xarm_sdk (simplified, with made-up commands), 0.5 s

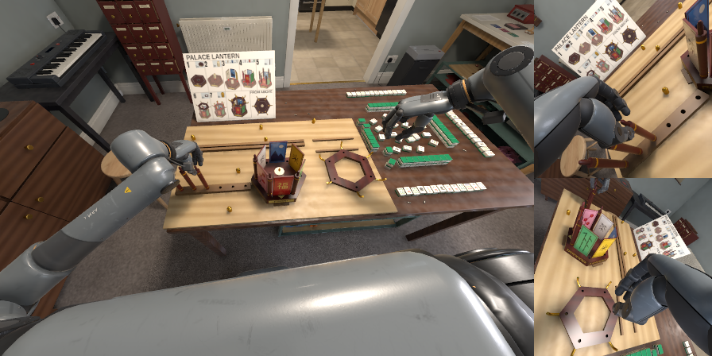R 452 -443 267, 1 0 -100, 57 82 1, 11, tips 17 33 123, 25 60 125, 6 60 124, -13 40 67. L 492 171 172, 0 0 -100, -97 26 -1, 20, tips 16 -29 124, 25 -65 125, 6 -65 124, -13 -40 66. Base. Head -8 58. Camera 119 -10 646, 53 -8 -84, -14 -99 0
right.set_servo_cartesian([452.1, -442.7, 267.1, 179.5, 0.7, 145.5])
right.set_gripper_position(96)
right.move_thumb(16.7, 33.0, 123.5)
right.move_index(24.7, 60.4, 125.1)
right.move_middle(5.6, 60.2, 124.2)
right.move_ring(-13.1, 40.0, 66.8)
left.set_servo_cartesian([492.4, 171.4, 172.4, -179.7, 0.0, -104.9])
left.set_gripper_position(174)
left.move_thumb(16.2, -28.7, 124.0)
left.move_index(25.1, -64.7, 124.9)
left.move_middle(5.6, -65.1, 124.1)
left.move_ring(-13.1, -40.5, 66.3)
base.move(0.0, 0.0, 0.0)
head.move(-8.3, 57.6)

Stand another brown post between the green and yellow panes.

right.set_servo_cartesian([452.0, -442.6, 267.2, 179.5, 0.7, 145.5])
right.set_gripper_position(92)
right.move_thumb(16.8, 33.1, 123.5)
right.move_index(24.3, 59.8, 125.0)
right.move_middle(5.6, 59.6, 124.2)
right.move_ring(-13.2, 39.8, 66.9)
left.set_servo_cartesian([492.3, 170.9, 158.4, -179.6, 0.0, -104.9])
left.set_gripper_position(0)
left.move_thumb(17.0, -37.2, 124.0)
left.move_index(23.9, -56.7, 124.5)
left.move_middle(5.6, -58.6, 124.7)
left.move_ring(-13.3, -40.3, 65.8)
